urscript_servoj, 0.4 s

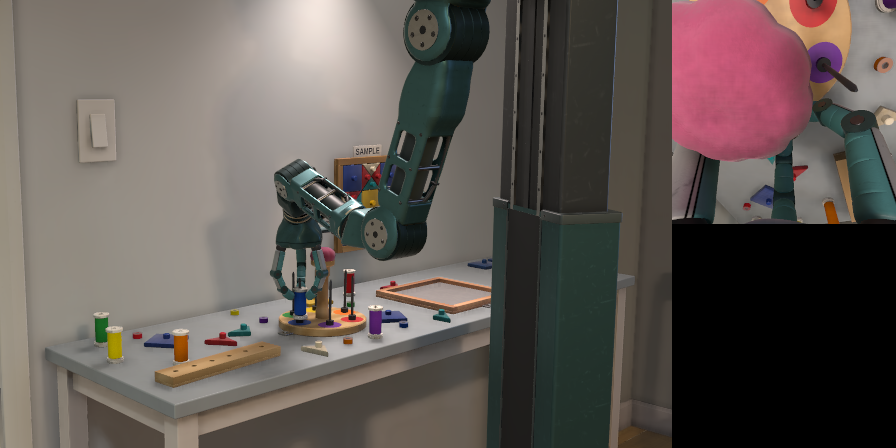R joints 63 12 101 -28 -82 -139, 215 -391 81, -2 -1 -100, 31 95 -2, 26, tips 0 -21 152, 19 11 152, -19 11 152. Torso joints 696. Base. Camera 650 1326 481, -28 -95 -15, -96 28 1
servoj([1.1048, 0.2062, 1.7556, -0.4942, -1.4369, -2.4326])
rq_move(210)
set_thumb([0.000, -0.021, 0.152])
set_index([0.019, 0.011, 0.152])
set_middle([-0.019, 0.011, 0.152])
set_torso([0.696])
set_base([0.000, 0.000, 0.0000])

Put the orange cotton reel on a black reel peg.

servoj([1.1050, 0.2105, 1.7735, -0.4927, -1.4558, -2.4427])
rq_move(199)
set_thumb([0.000, -0.025, 0.152])
set_index([0.021, 0.012, 0.152])
set_middle([-0.022, 0.012, 0.152])
set_base([0.000, 0.000, 0.0003])
